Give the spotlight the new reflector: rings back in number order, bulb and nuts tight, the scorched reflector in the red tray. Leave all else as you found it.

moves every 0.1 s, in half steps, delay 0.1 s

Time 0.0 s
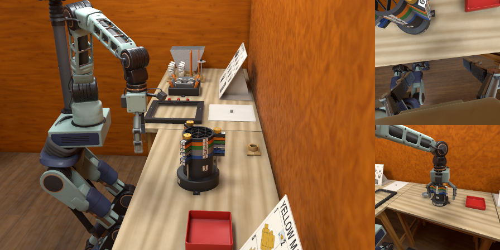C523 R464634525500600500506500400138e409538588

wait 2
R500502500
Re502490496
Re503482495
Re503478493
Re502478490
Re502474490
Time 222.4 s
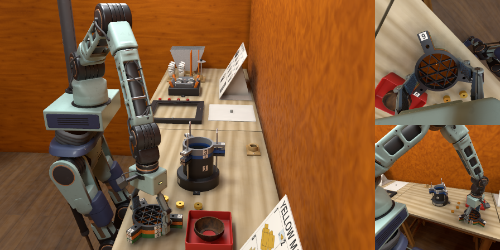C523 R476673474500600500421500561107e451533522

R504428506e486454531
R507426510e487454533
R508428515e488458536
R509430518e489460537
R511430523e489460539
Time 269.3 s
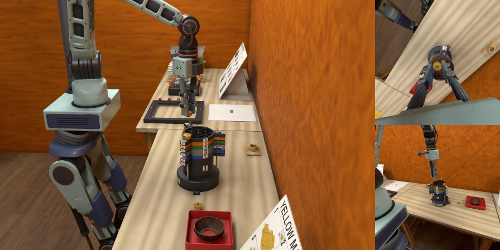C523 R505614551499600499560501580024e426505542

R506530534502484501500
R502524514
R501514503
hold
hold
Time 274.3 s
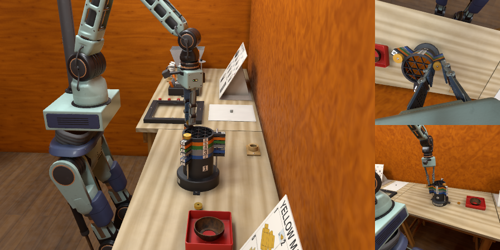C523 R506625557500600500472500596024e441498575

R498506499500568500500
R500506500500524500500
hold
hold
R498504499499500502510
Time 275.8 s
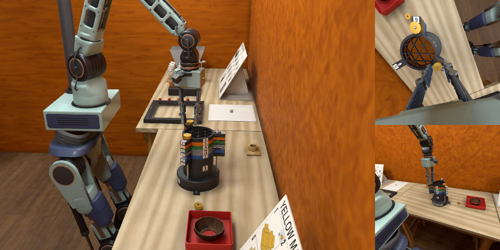C523 R506625557499600499402500519034e440498572

R500500500500388500500
R500500500500386500500
R500500500502386501500
R500500500502388501500e496504476
R500500500500386500500
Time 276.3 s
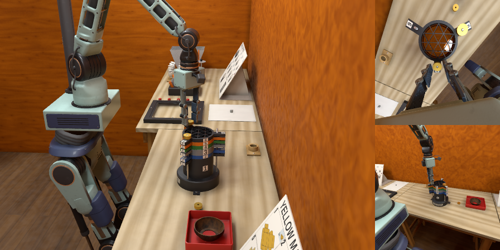C523 R506625557500600500435500424034e439499568

R500500500500388500500
R501500503500386500500
R502500501500388500500e495504473
R500500500500388500500
R499500497500386500500
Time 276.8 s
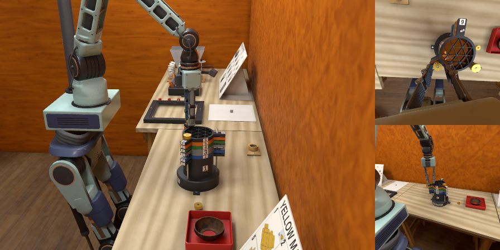C523 R506625557500600500534500406034e438500562

R500500500500388500500
R500500500500388500500e493510468
R500500500500386500500
R500500500500384500500
R500500500500388500500
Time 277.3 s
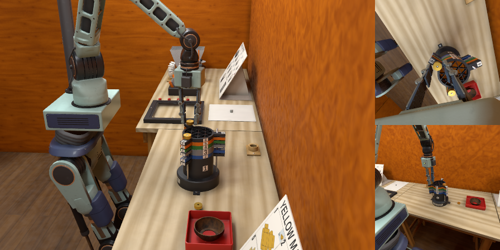C523 R506625557500600500599501485034e436502554

R500500500500390500500e493520455
R500500500500396500480
R500500500500434500500
R500502500500486500500
R499502502500544500500
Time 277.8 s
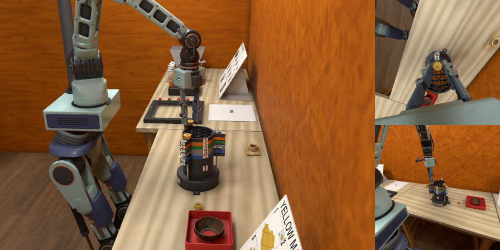C523 R506625557499600500579500561034e434506544

R500502500500590500500
R500500500500610500500
R500500500500612500500
R500500500500614500500
R500500500500612500500e506490529
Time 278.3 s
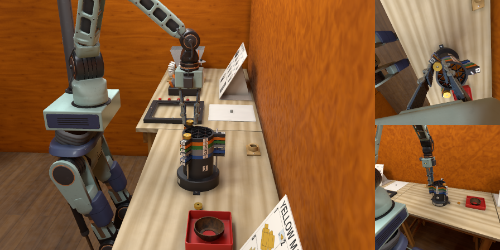C523 R506625557500600501598500479026e436502553

R500500500500612500500
R500500500500614500500
R500500500499610502500
R500500500500614500500
R500500500500616500500
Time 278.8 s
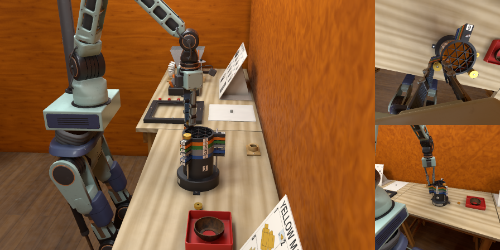C523 R506625557500600500531500405026e438500561

R500500500500614500500
R500500500500614500500
R500500500500614500500e503498512
R500500500500614500500
R500500500500614500500
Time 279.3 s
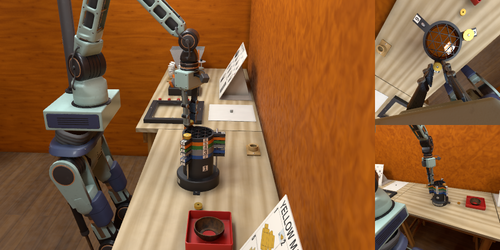C523 R506625557500600500431500427026e439499567

R500500500500612500500
R500500500500612500500
R500500500500612500500
R500500500500612500500
R500498500500610500500
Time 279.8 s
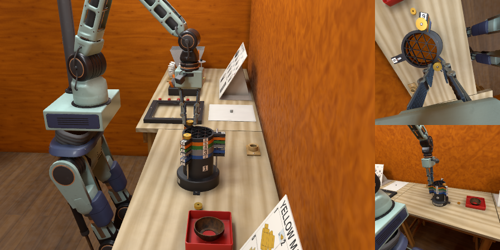C523 R506625557499600500403500524026e440498572

R500498500500612500500
R500498500500614500500
R500498500500614500500e501500507
R500498500500614500500
R500498500500606500500
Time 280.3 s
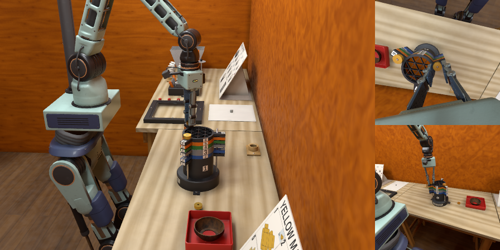C523 R506625557499600500473500596026e442498575

R500498500500566500500
R500498500500524500500
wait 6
R500496500
hold
hold
R500496500500500500510
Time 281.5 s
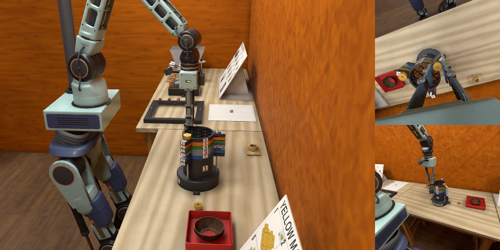C523 R506625557499600500513500599026e442498577

R500494500500494500508
R500496500500454500500
R498500499500412500500
R498502499500392500500
R500500500500390500500
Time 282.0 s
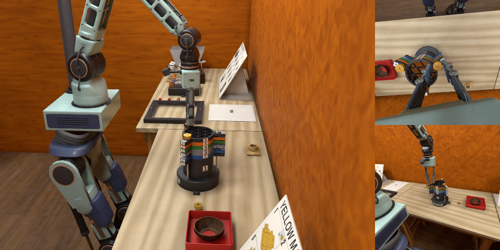C523 R506625557499600500479500598034e441498576

R500500500500388500500
R500500500500388500500
R499500502500386500500e494500480
R500500500500390500500
R501500498500390500500
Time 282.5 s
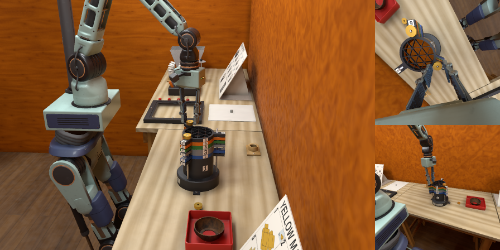C523 R506625557500600500405500531034e440498573

R500500500500390500500
R499500502500386500500
R500500500500388500500
R500500500499388502500
R500500500499388502500
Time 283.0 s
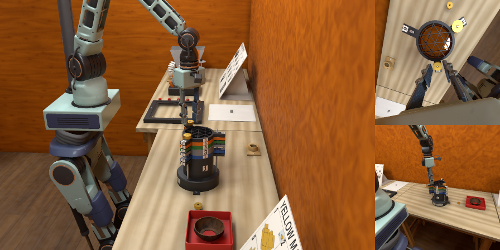C523 R506625557500600500425500434034e439498569

R500500500500388500500e494504475
R500500500500388500500
R500500500500390500500
R502500501500390500500
R500500500500388500500
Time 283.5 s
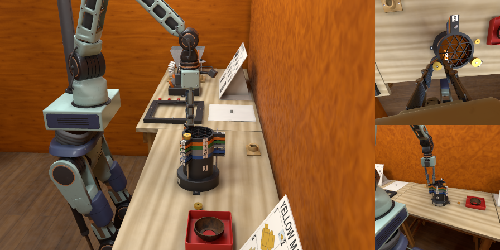C523 R506625557500600500520500402034e438499563

R498500499499390502500
R500500500499390502500e494510466
R500500500500390500500
R501500498502390501500
R500500500500388500500
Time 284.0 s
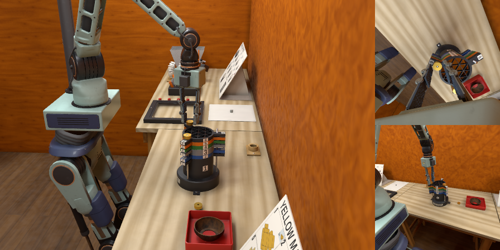C523 R506625557500600500595500467034e436501556

R500500500500388500500
R499500502500390500500
R500500500500388500500e492524450
R500502500500398500481
R500502500500436500500
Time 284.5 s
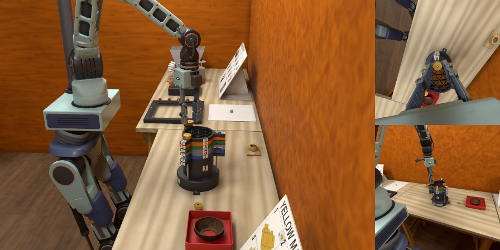C523 R506625557500600500575500566034e434505545

R500502500500486500500
R499502502500542500500
R500502500500588500500
R500500500500608500500
R500500500500612500500
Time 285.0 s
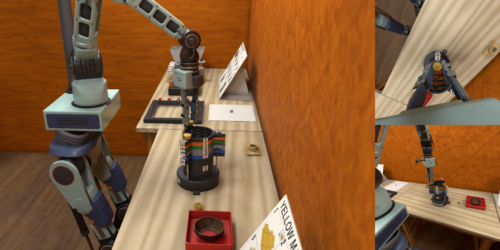C523 R506625557500600500578500562026e434505546

R500500500500612500500
R500500500500612500500
R500500500500614500500
R500500500500610500500e506492525
R500500500499610502500
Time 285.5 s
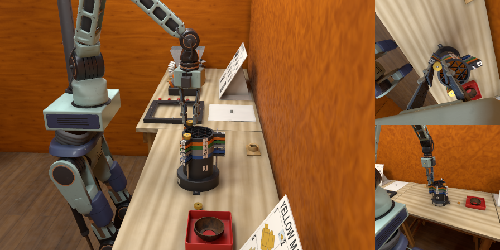C523 R506625557500600500593500463025e436501557

R500500500500610500500
R500500500500612500500
R500500500500614500500
R500498500500610500500
R500498500500610500500
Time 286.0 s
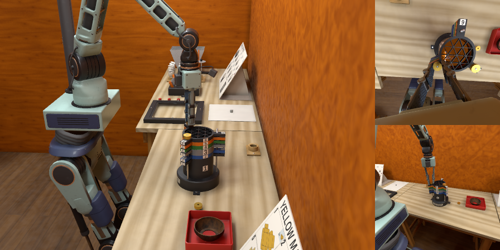C523 R506625557500600500514500401025e438499564

R500498500500612500500
R500498500500612500500
R500498500500612500500e502498510
R500498500500612500500
R500498500500614500500
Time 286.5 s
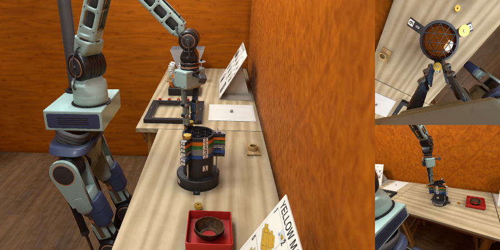C523 R506625557499600500423499437025e439499569

R500498500500612500500
R500498500500612500500
R500498500500612500500
R500498500500610500500
R500498500500610500500
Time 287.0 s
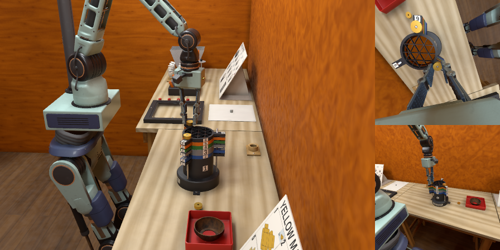C523 R506625557499600500407499536025e441498573

R500498500500610500500
R500498500500612500500
R500498500500612500500
R500498500500602500500e499500506
R500498500500566500500
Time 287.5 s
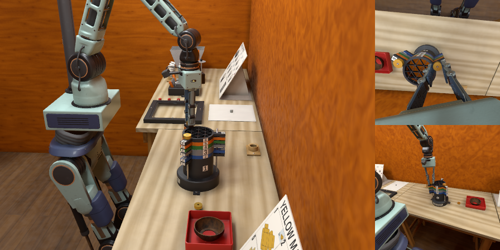C523 R506625557500600500484500599025e442498577

R500498500500524500500
hold
hold
R500498500500500500510
R500496500500492500509
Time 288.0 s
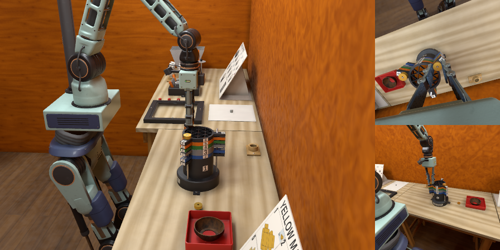C523 R506625557500600500513500599025e442498577

R500496500500452500500
R498500499500408500500
R498502499500388500500
R500500500500386500500
R500500500500384500500
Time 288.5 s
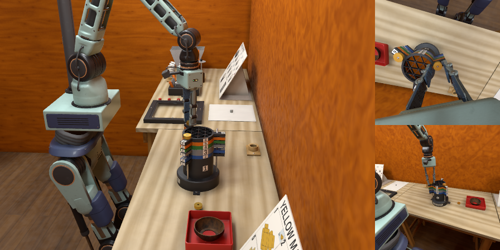C523 R506625557500600500449500586034e441498576

R500500500500384500500
R500500500500386500500
R499500502500384500500e494500480
R500500500500386500500
R500500500500386500500
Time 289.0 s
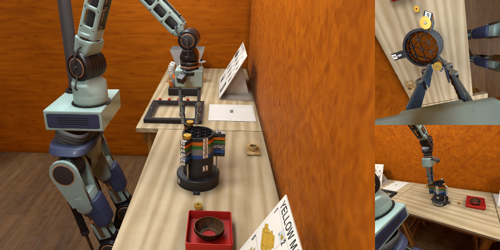C523 R506625557500600500400500495034e440498572

R500500500500386500500
R500500500500386500500
R500500500500386500500
R500502500500386500500
R500502500500384500500e494506475
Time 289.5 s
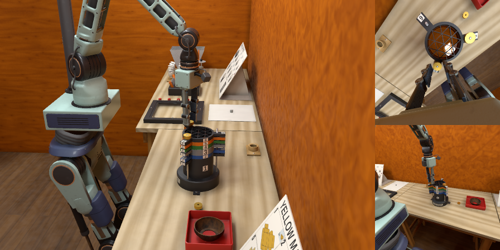C523 R506625557500600500456500410034e439498568

R500500500500384500500
R500498500500386500500
R502500501500386500500
R500502500500386500500
R500500500500384500500e495508469
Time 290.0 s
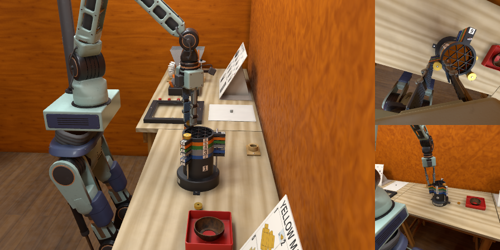C523 R506625557500600500558500419034e437500562

R500500500500386500500
R500500500500388500500
R500500500500384500500
R500500500500384500500e493516457
R500500500500388500500
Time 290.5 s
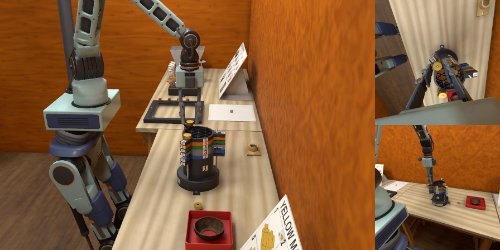C523 R506625557499600500599501512034e436502554

R500500500500392500480
R500502500500434500500
R500502500500484500500
R500502500500544500500
R499502502500592500500
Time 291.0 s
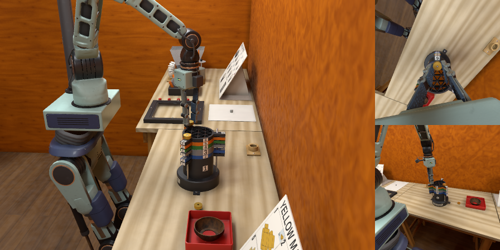C523 R506625557499600500578500563025e434505546

R499502502500612500500
R499502502500616500500
R500502500500614500500e507490532
R500502500500616500500
R500502500500614500500
